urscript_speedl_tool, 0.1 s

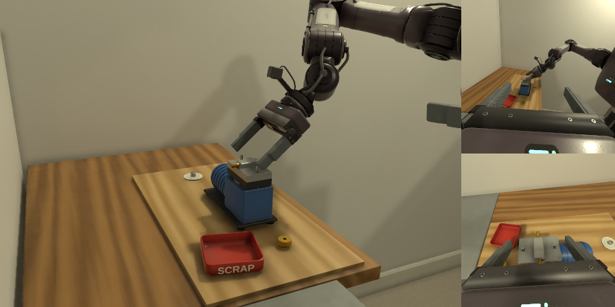R 42 280 815, -70 65 -30, -40 0 92, 110. L 276 100 465, -41 10 91, 91 -7 41, 110. Base. Camera 434, 0 33 95, 100 -1 0

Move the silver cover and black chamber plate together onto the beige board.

speedl(in_tool([-0.067, 0.000, 0.059, 0.00, 0.00, 0.00]), a=5) # right
rq_move(0) # right
speedl(in_tool([0.000, 0.000, 0.000, 0.00, 0.00, 0.00]), a=5) # left
rq_move(0) # left
set_base([0.000, 0.000, 0.00])
